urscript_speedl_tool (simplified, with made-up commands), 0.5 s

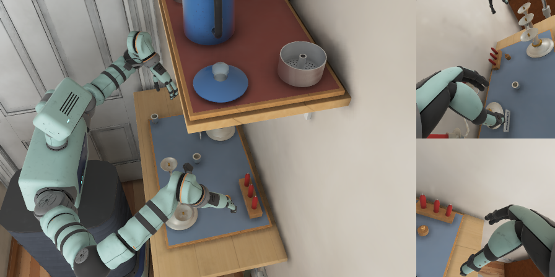R 1 1006 550, -4 97 24, 99 8 -15, 81, tips 13 -10 103, 20 89 104, 6 89 106. L -184 960 1001, 1 100 0, -82 1 57, 56, tips 13 -5 105, 20 -74 105, 5 -75 105. Base. Camera 1273, -2 78 63, 100 3 0

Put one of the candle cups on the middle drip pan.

right: speedl(in_tool([-0.098, 0.011, 0.113, 0.23, 0.51, -0.46]), a=5)
right: rq_move(0)
right: set_thumb([0.000, 0.000, 0.000])
right: set_index([0.000, 0.000, 0.000])
right: set_middle([0.000, 0.000, 0.000])
left: speedl(in_tool([-0.039, 0.121, 0.192, 0.00, 0.00, 0.13]), a=5)
left: rq_move(119)
left: set_thumb([0.000, -0.011, 0.000])
left: set_index([0.000, 0.007, 0.000])
left: set_middle([0.000, 0.008, -0.001])
set_base([0.000, 0.000, 0.000])
